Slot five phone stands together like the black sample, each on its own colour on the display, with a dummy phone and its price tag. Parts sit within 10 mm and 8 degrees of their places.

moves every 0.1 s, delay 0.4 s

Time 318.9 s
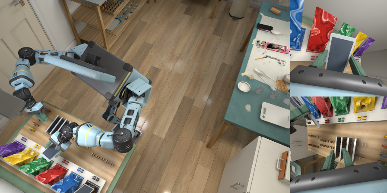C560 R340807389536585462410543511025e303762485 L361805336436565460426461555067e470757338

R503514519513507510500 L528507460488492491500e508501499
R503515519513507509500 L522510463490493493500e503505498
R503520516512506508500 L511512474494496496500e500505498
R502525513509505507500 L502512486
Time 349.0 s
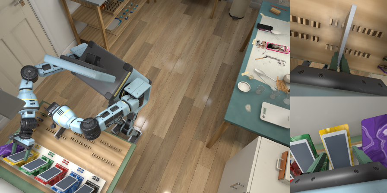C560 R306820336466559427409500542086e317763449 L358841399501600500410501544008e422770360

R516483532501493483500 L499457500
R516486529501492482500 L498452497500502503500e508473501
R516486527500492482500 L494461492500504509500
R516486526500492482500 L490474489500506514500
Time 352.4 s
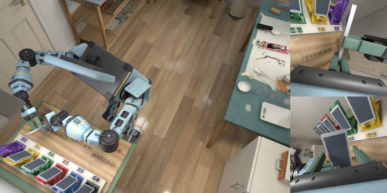C560 R334800372542558430428568513086e302768487 L342805382429569513458444571008e450768341

R500500500500500500490 L500500500500500500523
R500500500500500500490
R500500500500500500490
hold
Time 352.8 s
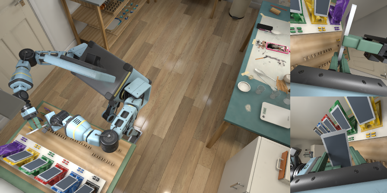C560 R334800372542558430428568513067e302768487 L342805382429569513458444571008e450768341

R499500500500500501500 L502499500
R491501497499501504500 L508492499
R482502494499503508500 L517484497
R474504491500506512500e503488496 L529481493
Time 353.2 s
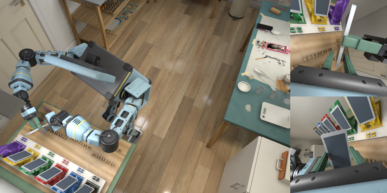C560 R334800372542558430428568513067e302768487 L342805382429569513458444571031e450768341

R467505489500508515500e504485494 L538482490
R464504488499508516500e505484492 L543487487
R464504488499508516500 L544493486
R464505489500508516500 L544496485e548501494
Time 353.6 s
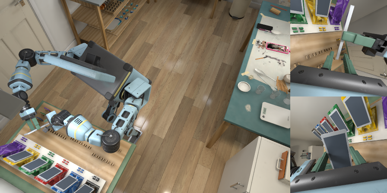C560 R330801371537560429424564514067e302767486 L345801382429569513458444571031e454766340

R463504488500508517500 L545496485e550501497
R464504488500507517500 L545496485e550504500
R464504489500508516500 L545497485
R463503489499508516500 L541496486
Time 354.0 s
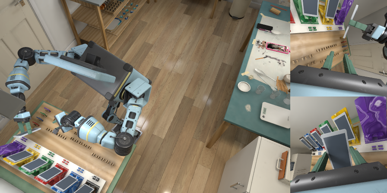C560 R315803366514565425413545523067e304761483 L363796376429569513458444571031e472765336

R464503488499507516500e503502484 L534496489
R465508487500507515500e501511483 L522498493
R469512486499506512500e501513482 L511499496
R479514487499504508500 L504500498
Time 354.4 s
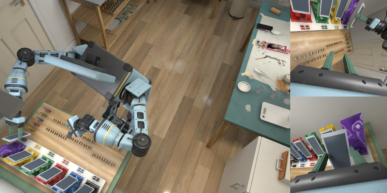C560 R299805360489566425408522533067e307756477 L383794369429569513458444571031e494767336

R490512490 L501500499
R497507495
hold
hold
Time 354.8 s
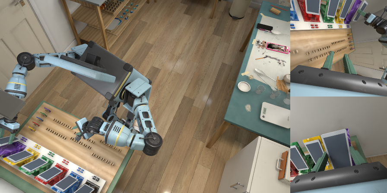C560 R284808355468560427409502542067e308759470 L394793366429569513458444571031e506769338

hold
hold
R498508494501501500500
R496516489
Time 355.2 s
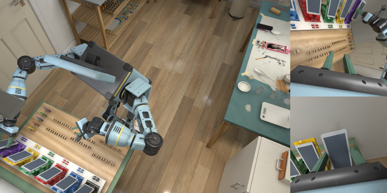C560 R281811352465559427410500543067e308762467 L394793366429570513458444571031e506769338

R497518488501501500500
R497515492501500500500
R499511497
R500507500500500500519
hold
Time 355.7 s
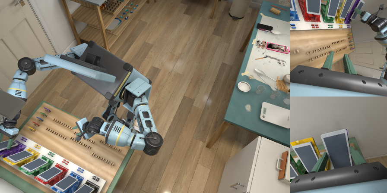C560 R281815350465560428410500544067e309764463 L394793366429570513458444571031e506769338

hold
hold
R500500501
hold
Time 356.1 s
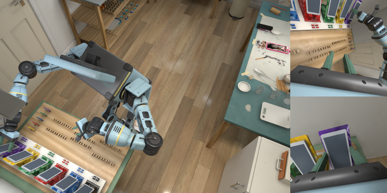C560 R280820347464560429410499544072e309767460 L394793366429570513458444571031e506769338

R501499502
R504493509e498491509
R508487518501499500460e496484519
R508487527503494501460
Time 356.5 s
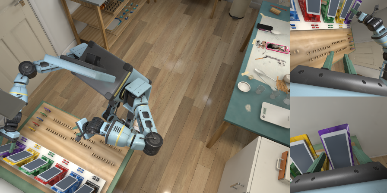C560 R280820348464560429410499544086e309767461 L394793366429570513458444571031e506769338

R507492533504488501460
R504499533506485500460e490499535
R502503529507484501500e491507531
R502504527507483501500
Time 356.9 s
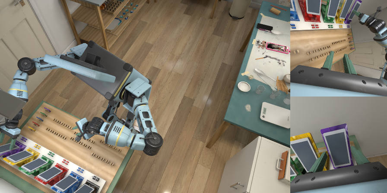C560 R282816353466561429409498542069e308763465 L394793366429569513458444571031e506769338

R502504528507483501500
R501503528506483501500
R501504528506483501500
R501504529507483501500
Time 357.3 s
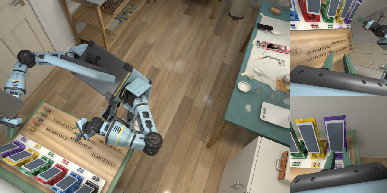C560 R284816367480567428402494521022e304762480 L394793366429570513458444571031e506769338

R501504529507483501500
R501504529506483501500
R501504529506483502500
R501503529506483502500e500501510
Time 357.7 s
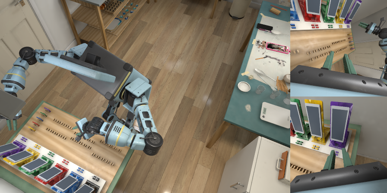C560 R284817379497573432400491496022e302767490 L394793366429570513458444571031e506769338

R501502529506483501500
R501503530507483501500
R500504530507483501500
R500504530507483501500
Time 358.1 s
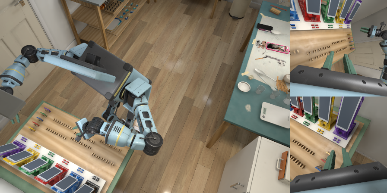C560 R285819392511580440405491470022e301771498 L394793366429570513458444571031e506769338

R500503530506484501500
R500503530506484501500
R499506530506484502500
R499518525506486502500e501501503
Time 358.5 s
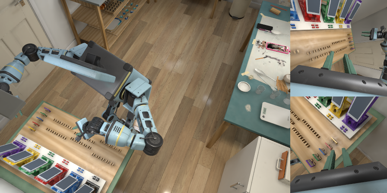C560 R285820406524585453416494446022e301772502 L394793366429570513458444571031e506769338

R500529520505489501500e499504501
R500527511503494500500
R499519504501498500500 L500500500
R500510501
